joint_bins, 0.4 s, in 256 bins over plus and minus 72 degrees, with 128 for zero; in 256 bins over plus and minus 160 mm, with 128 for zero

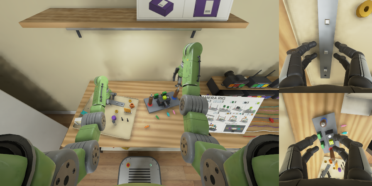R joints 10 30 51 35 112 158 -82, 623 -286 1082, 1 1 -100, -100 -7 -1, 41, tips 19 -28 146, 18 29 147, -18 28 146, -18 -28 146. L joints 8 21 33 40 38 -113 14, 602 271 863, 1 0 -100, -97 25 -1, 48, tips 19 32 146, 18 -32 146, -18 -32 146, -18 32 146. Torso joints 777. Base. Head 0 52. Camera 110 0 1616, 61 0 -79, 0 -100 0

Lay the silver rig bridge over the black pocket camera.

128 128 128 128 128 128 128 83 128 128 128 128 128 128 128 128 128 128 128 128 129 128 127 128 127 130 127 98 128 128 128 128 128 128 128 128 128 128 128 128 128 128 128 128 128 128
